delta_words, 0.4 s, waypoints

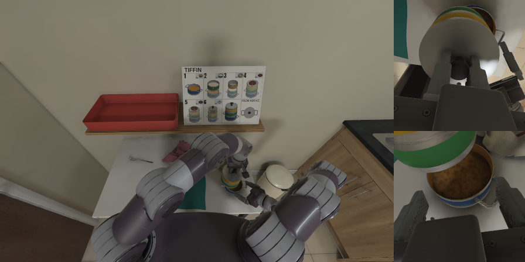R 264 871 321, -54 56 63, 77 1 64, 94. L 195 739 371, 0 100 0, 100 0 0, 24. Base. Head 0 48. Camera 944, 0 74 67, 100 0 0

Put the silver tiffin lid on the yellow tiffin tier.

R right 0 tipaway 0 L left 76 up 13 away 6 tipaway 0 close 24 B500500500
